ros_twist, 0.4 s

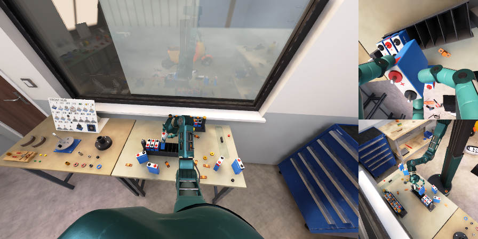R 440 378 1077, -21 27 -94, -41 -89 -17, 51, tips 0 -46 152, 8 5 143, -40 23 152. Base. Head 34 46. Camera 97 46 1731, 57 39 -72, 56 -83 0

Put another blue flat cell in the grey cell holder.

twist: {linear: {x: 0.014, y: 0.035, z: 0.018}, angular: {x: 0.06, y: 0.05, z: -0.24}}
gripper: {position: 0.036}
thumb: {thumb_x: 0.000, thumb_y: 0.000, thumb_z: 0.000}
index: {index_x: 0.000, index_y: 0.000, index_z: 0.000}
middle: {middle_x: 0.000, middle_y: 0.000, middle_z: 0.000}
cmd_vel: {linear: {x: 0.000, y: 0.000}, angular: {z: 0.000}}
head: {pan: 0.00, tilt: 0.00}
